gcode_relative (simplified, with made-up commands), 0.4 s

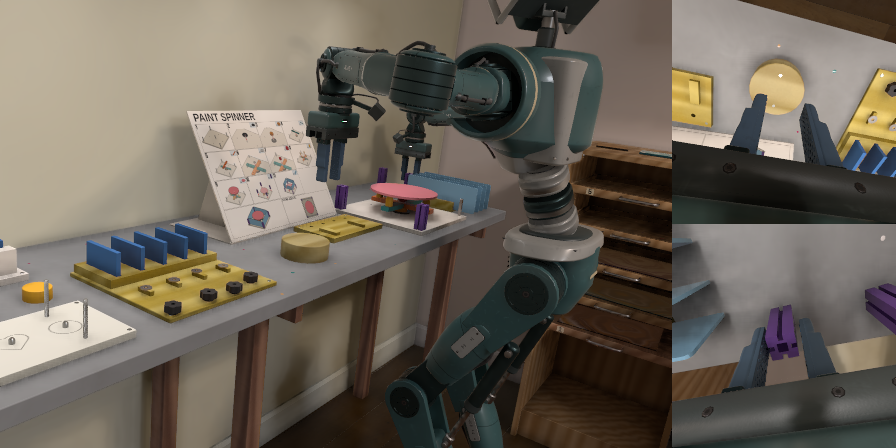R 535 -445 49, 0 0 -100, 100 2 0, 30. L 280 382 179, 0 0 -100, -1 100 0, 34. Base. Camera -394 1340 389, 54 -80 -25, -81 -58 10

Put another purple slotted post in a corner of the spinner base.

T1 G91 G1 X0.4 Y0.2 Z0.1 A0.0 B0.0 C0.0 S12.7
